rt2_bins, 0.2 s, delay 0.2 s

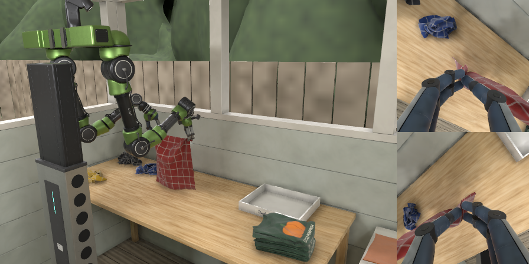R 535 -256 1158, 25 0 -97, -52 -84 -13, 0, tips 0 -10 146, 12 6 147, -12 6 147. L 535 21 1158, 26 1 -97, 45 -88 12, 0, tips 0 6 146, 12 -5 147, -12 -5 147. Base. Camera -890 -1408 1659, 77 59 -25, 60 -80 -2

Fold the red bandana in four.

0 143 127 124 128 128 128 255 128 128 128 128 128 128 128 128 128 143 128 125 128 128 128 255 128 128 128 128 128 128 128 128 128 128 128 128
